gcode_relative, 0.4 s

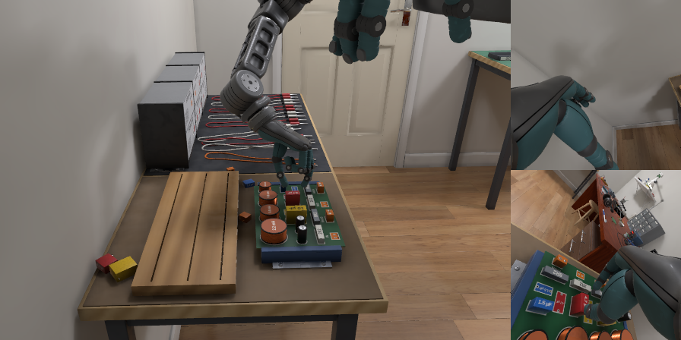R 287 -183 80, 8 26 -96, -74 66 12, 15, tips 15 26 124, 15 68 125, 7 44 70, -10 40 65. L 449 243 459, 0 0 -100, -100 0 0, 96, tips 15 12 123, 21 -106 124, 4 -106 125, -13 -107 122. Base. Camera 702 497 514, -38 -81 -45, -90 43 -1

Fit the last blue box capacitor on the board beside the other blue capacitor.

T1 G91 G1 X12.0 Y-49.0 Z-0.5 A-6.4 B6.4 C-14.3 S15.3
T1 M100 (middle) -0.5 -0.2 2.2
